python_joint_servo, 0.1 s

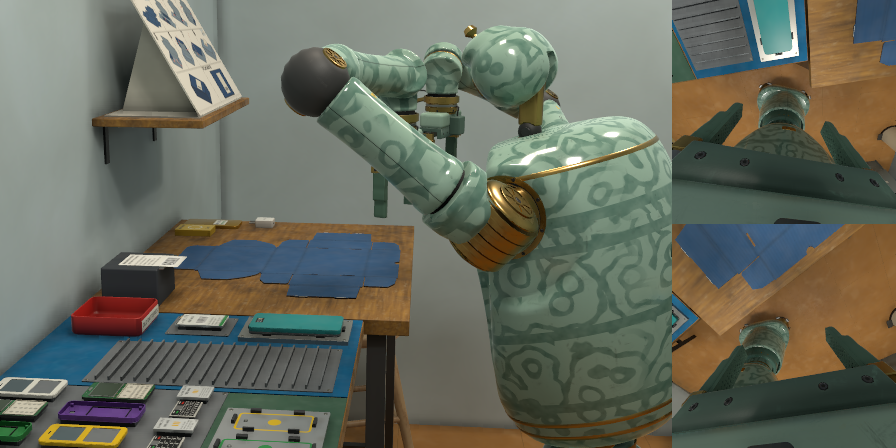R joints 136 63 -85 125 -111 137 -164, 394 -268 232, 0 0 -100, 0 -100 0, 110. L joints 148 26 -93 123 162 -101 125, 343 63 232, 0 0 -100, 0 -100 0, 110. Torso joints 182. Base. Camera -260 1449 548, 45 -87 -23, -89 -46 1
right.servo_j([2.378, 1.099, -1.489, 2.177, -1.942, 2.383, -2.871])
right.gripper.move(0.110)
left.servo_j([2.591, 0.455, -1.616, 2.140, 2.830, -1.766, 2.177])
left.gripper.move(0.110)
torso.move(0.182)
base.move(0.000, 0.000, 0.000)

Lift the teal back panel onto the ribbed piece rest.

base.move(0.014, 0.003, -0.027)
